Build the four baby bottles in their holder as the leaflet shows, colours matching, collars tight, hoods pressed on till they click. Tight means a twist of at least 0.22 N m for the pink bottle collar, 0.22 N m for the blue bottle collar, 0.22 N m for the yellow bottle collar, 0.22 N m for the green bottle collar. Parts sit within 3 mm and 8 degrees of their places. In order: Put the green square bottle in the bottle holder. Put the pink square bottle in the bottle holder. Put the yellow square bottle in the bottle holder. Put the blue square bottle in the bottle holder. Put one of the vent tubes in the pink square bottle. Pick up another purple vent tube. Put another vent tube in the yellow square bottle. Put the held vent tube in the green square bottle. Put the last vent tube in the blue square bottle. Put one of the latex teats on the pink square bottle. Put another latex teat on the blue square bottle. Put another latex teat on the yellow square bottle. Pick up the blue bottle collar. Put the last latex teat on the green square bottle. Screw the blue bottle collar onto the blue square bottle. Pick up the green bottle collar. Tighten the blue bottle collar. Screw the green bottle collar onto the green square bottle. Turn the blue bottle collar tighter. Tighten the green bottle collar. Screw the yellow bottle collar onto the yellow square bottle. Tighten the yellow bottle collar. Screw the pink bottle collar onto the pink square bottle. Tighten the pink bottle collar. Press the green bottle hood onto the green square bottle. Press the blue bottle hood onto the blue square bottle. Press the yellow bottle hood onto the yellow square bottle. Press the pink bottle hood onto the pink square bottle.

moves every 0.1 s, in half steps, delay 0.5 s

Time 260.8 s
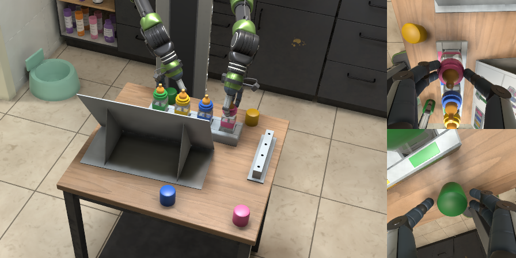C543 R491817644500600500422500563065t500458645i512541647m488541647e446723726 L544792596501600502459502409041t500529644i512472646m488470647e552719696

L500502504500566500500
L500502504500600498500
L500502504500626500500
L500502502500638500500
L500502502500642502500
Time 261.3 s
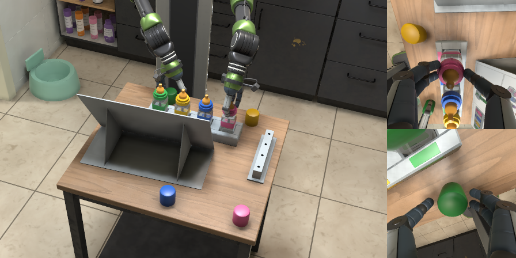C543 R491817643500600500422500563065t500458645i512541647m488541647e446723726 L543792596501600502458502409041t500530644i512472646m488471647e552719696

L500502502502644500500
L500502504502644500500
L500502504502644500500
L500502504502644500500
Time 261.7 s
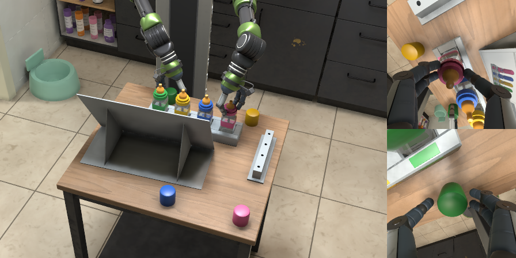C543 R491817643500600500422500563065t500458645i512541647m488541647e446723726 L543793596503600501419503441041t500530644i512473646m488471647e553718691

L500502504502644498500
L502502506502642498500
L502502506502642498500
L502502506502642498500
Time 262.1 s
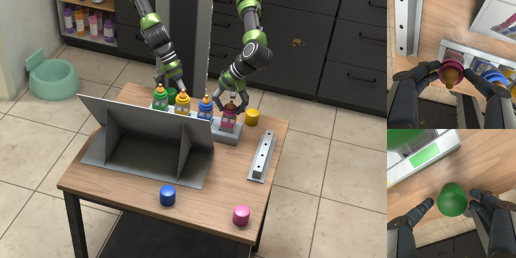C543 R491817644500600500422500563065t500458645i512541647m488541647e446723726 L543793596503600498402503521041t500530644i512473646m488471646e555711676

L502502504500644496500
L502502504500644496500
L502504504500644496500
L502504504500644498500
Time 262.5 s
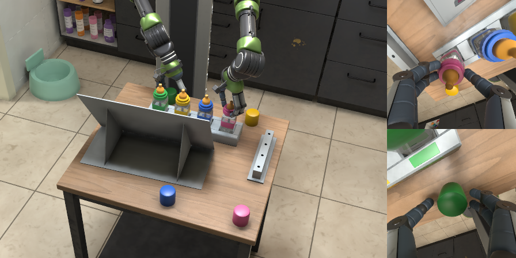C543 R491817644500600500422500563065t500458645i512541647m488541647e446723726 L543793596501600497452503588041t500530644i512473646m488471646e552701662

L502504504500644498500
L504504504498644498500
L504502502498644498500
L504502502498644498500
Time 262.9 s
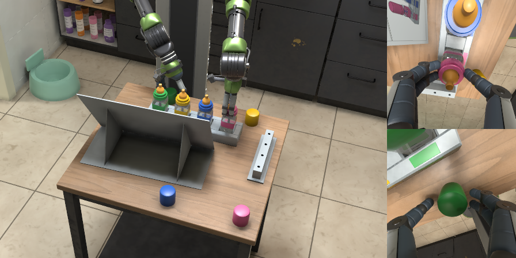C543 R491817643500600500422500563065t500458645i512541647m488541647e446723726 L543793597498600497534503594041t500530644i512473646m488471646e546698659

L502502502498642498500
L502504502498642498500
L502504502496644498500
L502502502496640500500
